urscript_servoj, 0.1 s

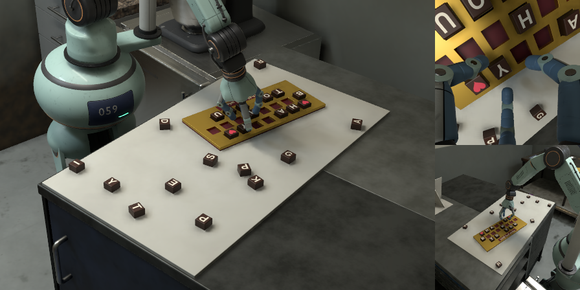R joints -16 32 102 25 42 -39, 476 215 981, -4 30 -95, 81 57 15, 54, tips 0 -36 147, 30 17 147, -30 17 147. Torso joints 322. Base. Camera 1744 -714 1962, -69 46 -56, 54 84 3
servoj([-0.2776, 0.5596, 1.7808, 0.4366, 0.7363, -0.6875])
rq_move(158)
set_thumb([0.000, -0.036, 0.147])
set_index([0.030, 0.017, 0.147])
set_middle([-0.030, 0.017, 0.147])
set_torso([0.322])
set_base([0.000, 0.000, 0.0000])

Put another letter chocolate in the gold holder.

servoj([-0.2119, 0.5441, 1.7485, 0.3816, 0.7959, -0.6396])
rq_move(151)
set_thumb([0.000, -0.037, 0.146])
set_index([0.032, 0.018, 0.147])
set_middle([-0.032, 0.018, 0.147])
